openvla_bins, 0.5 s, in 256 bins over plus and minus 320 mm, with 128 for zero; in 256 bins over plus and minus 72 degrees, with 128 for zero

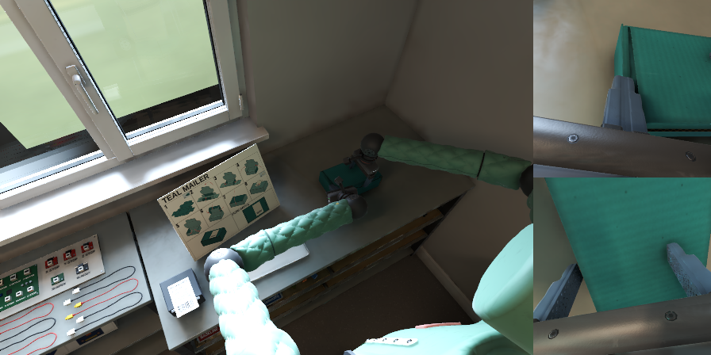R 390 -10 1347, 0 53 85, -45 -76 47, 93. L 271 42 1317, -19 -30 94, 96 -24 12, 0. Base. Camera 1180, -4 -59 -80

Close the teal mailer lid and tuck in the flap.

128 130 130 124 130 127 212 128 128 128 128 128 128 1 128 128 128
